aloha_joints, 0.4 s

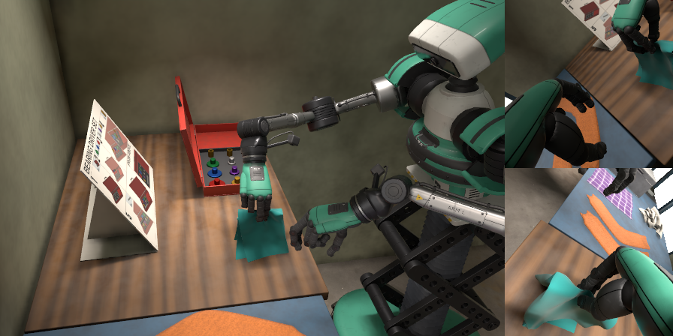R joints 77 9 -57 65 81 -77 -41, 564 71 111, -1 -1 -100, 6 100 -1, 0, tips 15 34 125, 24 48 125, 7 49 125, -10 43 56, -22 41 51. L joints 81 88 -71 129 68 -49 31, 486 267 168, 17 -5 -98, -94 30 -17, 54, tips 15 -12 124, 24 -81 125, 6 -81 125, -10 -40 66, -22 -39 59. Torso joints 220. Base. Camera 758 988 810, -15 -84 -51, -99 16 3
[1.415, 1.543, -1.238, 2.251, 1.191, -0.854, 0.543, 0.56, 0.015, -0.012, 0.124, 0.024, -0.081, 0.125, 0.006, -0.081, 0.125, -0.010, -0.040, 0.066, -0.022, -0.039, 0.059, 1.337, 0.164, -1.003, 1.143, 1.420, -1.338, -0.716, 0.00, 0.015, 0.034, 0.125, 0.024, 0.048, 0.125, 0.007, 0.049, 0.125, -0.010, 0.043, 0.056, -0.022, 0.041, 0.051, 0.220, 0.000, 0.000, 0.000]

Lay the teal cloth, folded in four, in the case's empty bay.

[1.414, 1.541, -1.239, 2.250, 1.189, -0.854, 0.543, 0.56, 0.015, -0.012, 0.124, 0.024, -0.081, 0.125, 0.006, -0.081, 0.125, -0.010, -0.040, 0.066, -0.021, -0.039, 0.059, 1.446, 0.154, -0.986, 1.132, 1.478, -1.414, -0.666, 0.00, 0.017, 0.059, 0.116, 0.020, 0.037, 0.120, 0.005, 0.039, 0.120, -0.010, 0.044, 0.056, -0.021, 0.041, 0.052, 0.220, 0.000, 0.000, 0.000]
